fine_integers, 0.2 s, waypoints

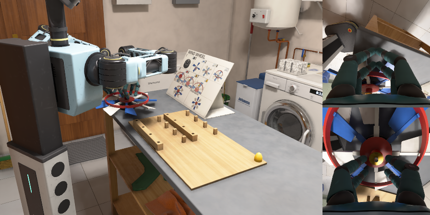R 447 8 79, 0 0 -100, 99 -12 0, 38, tips 18 -27 131, 19 27 132, -19 27 131, -19 -27 131. L 501 184 45, -3 -17 -99, 99 -15 0, 0, tips 19 5 130, 19 -8 131, -19 -7 131, -19 7 131. Base. Camera -609 -862 553, 78 50 -37, 54 -84 0
44740,753,7895,23506,20833,22,3821,1803,-2722,13105,1857,2719,13155,-1857,2731,13086,-1857,-2681,13129,50087,18395,4527,22930,19713,-2004,0,1857,511,13024,1857,-809,13057,-1857,-657,13055,-1857,655,13071,0,0,0

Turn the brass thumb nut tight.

45873,964,7938,15686,27224,6,3813,1803,-2705,13103,1857,2762,13150,-1857,2738,13080,-1857,-2710,13134,50083,18405,4526,22932,19713,-2007,0,1857,388,13006,1857,-441,12895,-1857,-275,12911,-1857,279,12912,5,7,3
